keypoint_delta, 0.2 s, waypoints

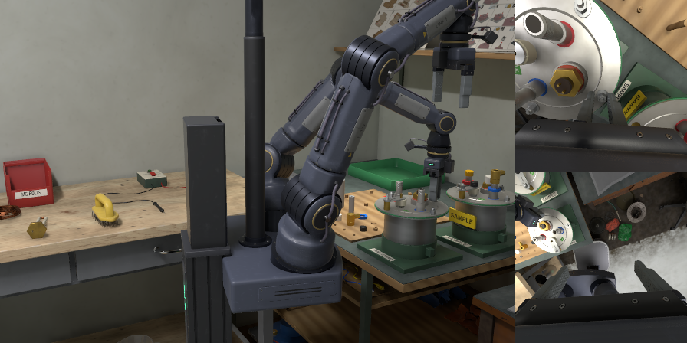R 455 160 1313, 0 100 0, 20 0 -98, 110. L 529 481 1593, -1 100 0, 58 1 82, 21. Base. Camera 655, 0 25 97, 100 1 0

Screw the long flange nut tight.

R500500500500500500500500500 L500500500488500483512500517 B500500500
